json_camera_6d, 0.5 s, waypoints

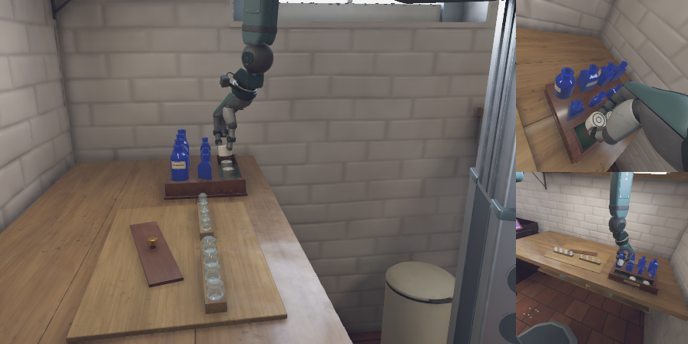R -86 -70 1090, -3 100 5, -59 -6 81, 17, tips 15 25 124, 15 69 126, 7 45 67. Camera 1159, 0 -96 -28
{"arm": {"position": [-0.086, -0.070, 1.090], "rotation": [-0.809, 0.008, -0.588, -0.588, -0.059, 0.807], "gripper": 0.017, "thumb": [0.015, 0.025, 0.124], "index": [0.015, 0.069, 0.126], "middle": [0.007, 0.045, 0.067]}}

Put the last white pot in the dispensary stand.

{"arm": {"position": [-0.074, -0.032, 1.115], "rotation": [-0.829, 0.003, -0.559, -0.558, -0.057, 0.828], "gripper": 0.001, "thumb": [0.015, 0.032, 0.123], "index": [0.016, 0.061, 0.125], "middle": [0.007, 0.045, 0.067]}}
